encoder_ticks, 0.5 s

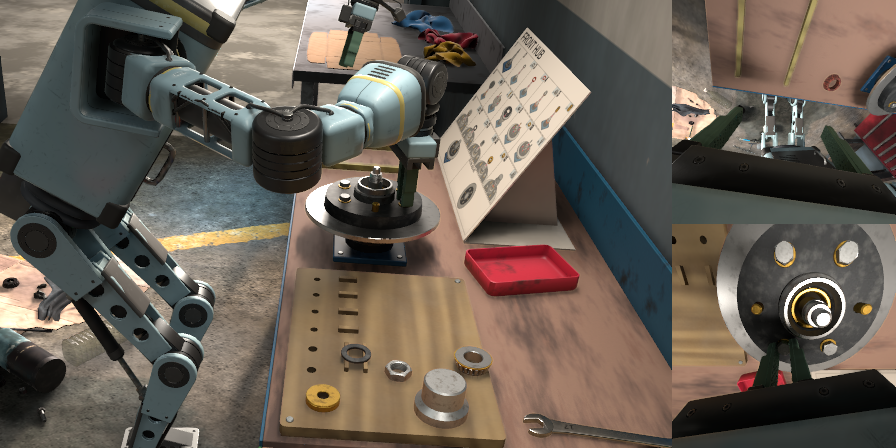R joints 111 47 -76 102 -94 99 42, 519 -245 102, 0 0 -100, -21 98 0, 16. L joints 132 56 -88 110 -57 95 -121, 419 226 210, -24 -27 -93, 5 -96 27, 110. Torso joints 381. Base. Camera 346 -1474 654, 4 89 -45, 100 -1 7
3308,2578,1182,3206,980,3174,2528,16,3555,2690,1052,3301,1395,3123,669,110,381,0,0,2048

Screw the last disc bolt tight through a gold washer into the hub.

3287,2570,1210,3203,967,3190,3226,0,3555,2690,1051,3301,1395,3123,668,110,381,0,0,2048
